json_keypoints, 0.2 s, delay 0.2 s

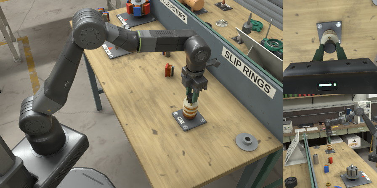R 420 -509 142, 0 0 -100, -60 -80 0, 33. Camera -311 -716 903, 60 37 -71, 48 -88 -4
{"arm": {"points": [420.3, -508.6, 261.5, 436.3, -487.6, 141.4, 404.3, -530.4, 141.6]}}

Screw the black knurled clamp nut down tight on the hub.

{"arm": {"points": [420.6, -507.7, 261.6, 441.7, -481.2, 141.5, 399.2, -534.8, 141.7]}}
